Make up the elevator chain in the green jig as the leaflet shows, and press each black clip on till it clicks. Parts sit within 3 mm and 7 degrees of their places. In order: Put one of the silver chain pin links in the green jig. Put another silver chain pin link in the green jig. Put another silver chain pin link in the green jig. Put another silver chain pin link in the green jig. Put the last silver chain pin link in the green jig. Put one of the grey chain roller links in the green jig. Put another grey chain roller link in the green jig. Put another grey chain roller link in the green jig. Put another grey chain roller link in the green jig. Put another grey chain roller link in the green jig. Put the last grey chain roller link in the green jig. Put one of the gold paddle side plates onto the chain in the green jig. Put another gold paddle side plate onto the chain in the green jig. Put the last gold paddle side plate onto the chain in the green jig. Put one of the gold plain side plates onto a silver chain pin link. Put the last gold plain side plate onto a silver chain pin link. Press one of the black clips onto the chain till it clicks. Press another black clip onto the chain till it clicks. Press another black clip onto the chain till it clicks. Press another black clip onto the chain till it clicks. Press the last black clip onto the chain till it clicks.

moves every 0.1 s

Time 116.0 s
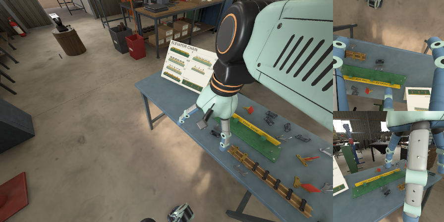C553 R531577297501600495460505591142t500418647i571541647m429541647e536507214 E559553

Rt500501500i499500500m501500500
R507506498500497500500t500512500i490494500m510494500
R517516495500492500500
R528528492500486501500t500510499i491495499m509495499
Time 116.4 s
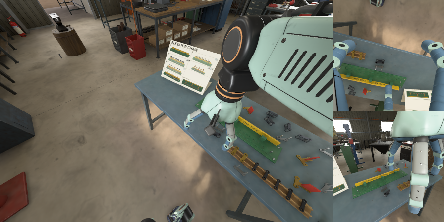C553 R535580296502600495454505589128t500428647i562536647m438536647e537507213 E559553

R536537490501480501500t500507499i491495499m509495499
R541541488501476501500t500506500i490494500m510495500
R543542487501472501500t500505500i490494500m510494500
R542542488501471500500t500506500i489494500m511494500
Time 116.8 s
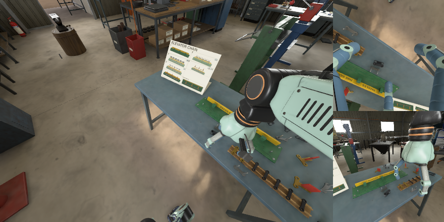C553 R554600290500600497422502563103t500437647i550529647m450529647e540507212 E559553

R542543487501470500500t500507500i490494500m510494500
R542542487501469500500t500508500i490494500m510494500
R543541488501469500500t500509500i490494500m510494500
R542542488501470500500t500509500i490494500m510494500
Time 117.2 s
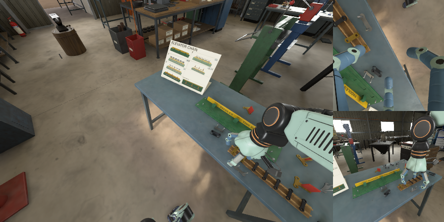C553 R573619285499600498402500521077t500447646i538522647m462522647e546510216 E559553

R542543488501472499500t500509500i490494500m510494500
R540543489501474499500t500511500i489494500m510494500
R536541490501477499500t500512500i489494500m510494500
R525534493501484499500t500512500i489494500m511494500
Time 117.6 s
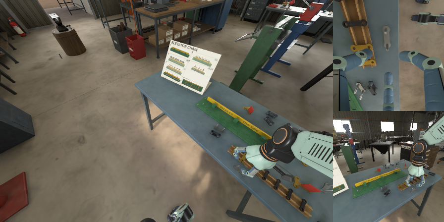C553 R589637280499600499401499484049t500461647i525515647m474515647e555515224 E559553

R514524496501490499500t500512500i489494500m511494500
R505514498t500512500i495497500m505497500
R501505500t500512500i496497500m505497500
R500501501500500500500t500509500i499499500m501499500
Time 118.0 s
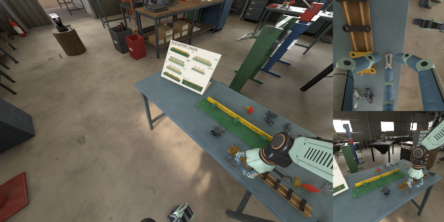C553 R592642279500600500402500478027t500476647i518510647m482510647e559518227 E559553

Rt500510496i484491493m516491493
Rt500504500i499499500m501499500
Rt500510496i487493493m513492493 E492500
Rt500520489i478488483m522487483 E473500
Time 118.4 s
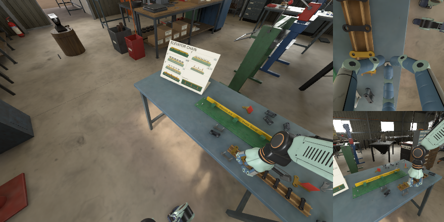C553 R591642281500600500403500477004t500487644i507504642m493504642e559518228 E558553

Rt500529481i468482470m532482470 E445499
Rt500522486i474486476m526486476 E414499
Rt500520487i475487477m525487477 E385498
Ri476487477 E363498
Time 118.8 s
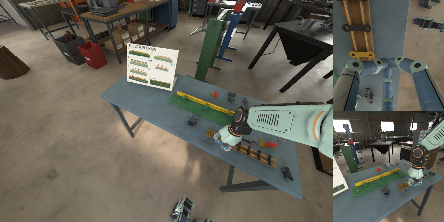C552 R566642312500600500418500442000t500492641i505502640m494501640e557518251 E536553

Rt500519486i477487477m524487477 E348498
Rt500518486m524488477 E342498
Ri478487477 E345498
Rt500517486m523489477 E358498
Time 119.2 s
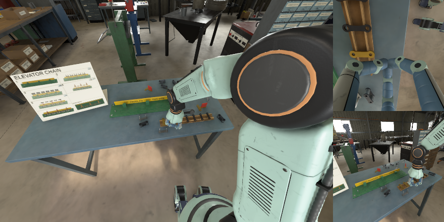C552 R502643336500600500473500404000t500492641i505501639m495501640e533518283 E497552

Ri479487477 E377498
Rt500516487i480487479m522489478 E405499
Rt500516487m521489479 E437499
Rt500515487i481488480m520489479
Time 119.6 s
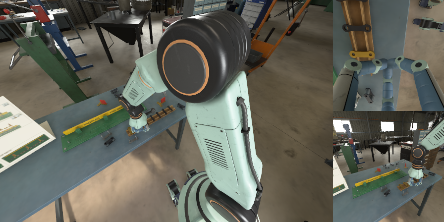C552 R461643329500600500513500401000t500492639i505501638m495501639e511518292 E474552

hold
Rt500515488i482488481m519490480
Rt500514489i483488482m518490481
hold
